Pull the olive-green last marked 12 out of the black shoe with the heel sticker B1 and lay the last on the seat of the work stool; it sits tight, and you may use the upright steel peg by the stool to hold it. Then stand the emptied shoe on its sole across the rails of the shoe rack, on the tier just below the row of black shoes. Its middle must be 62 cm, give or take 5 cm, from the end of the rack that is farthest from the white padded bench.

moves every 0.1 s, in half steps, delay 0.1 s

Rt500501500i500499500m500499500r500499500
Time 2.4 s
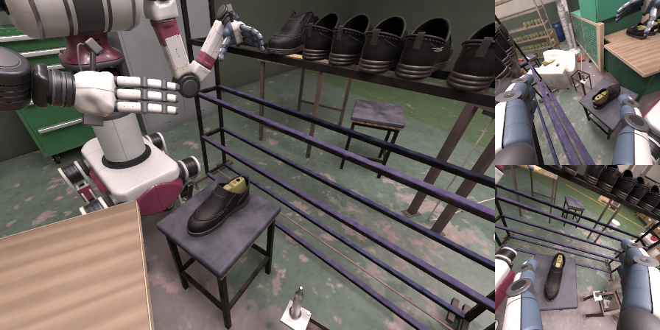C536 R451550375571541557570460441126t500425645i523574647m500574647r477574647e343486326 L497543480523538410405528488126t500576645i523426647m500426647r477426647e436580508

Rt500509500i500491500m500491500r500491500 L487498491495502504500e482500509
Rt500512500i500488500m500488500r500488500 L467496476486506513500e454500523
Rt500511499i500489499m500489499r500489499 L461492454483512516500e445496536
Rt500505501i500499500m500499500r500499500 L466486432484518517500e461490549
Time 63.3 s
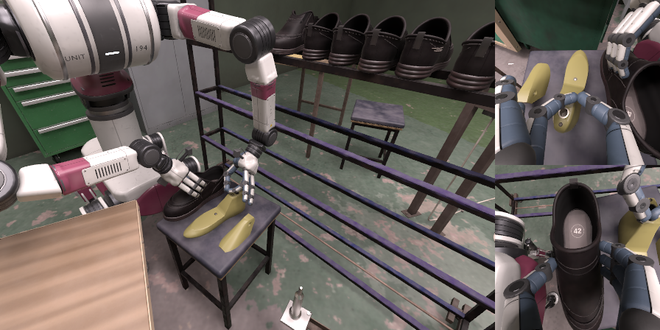C536 R450643418540583539570501428064t500459644i523540647m500541647r477544647e372577340 L484643409444563446430500572003t500510645i523400631m500489646r477399631e505528430

Lt500496500m500504500r500498498
L503494499501500498500t500509500m500495500
L511470492505500496500t500518500m500485500
L521456482508500493500t500521500m500481500
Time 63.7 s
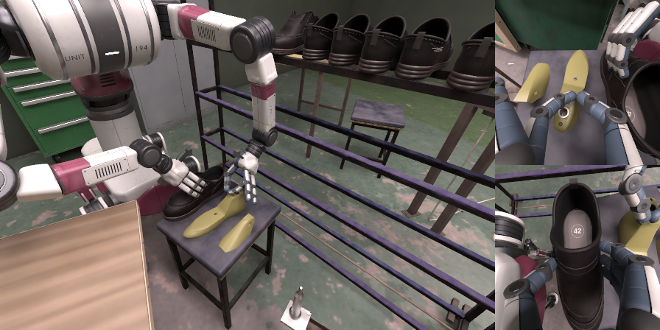C536 R450643418540583539570501428064t500459644i523540647m500541647r477544647e372577340 L485642409445564446430500572005t500511645i523397629m500489646r477398629e505525429

L536462462510500489500t500516500
L548480448512500486500
L554492440514500487500
L552502439514500487500
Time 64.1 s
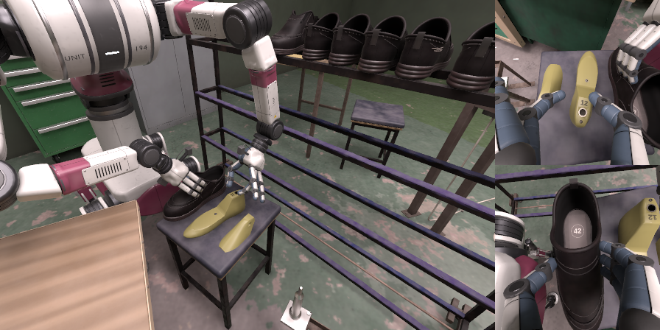C536 R450643418540583539570501428064t500459644i523540647m500541647r477544647e372577340 L493635400451572452430500572039t500529645i523397629m500472646r477397629e499517423

L544520446511500488500
L533538459508500489500
L518550471506498492500
L507548486503498495500
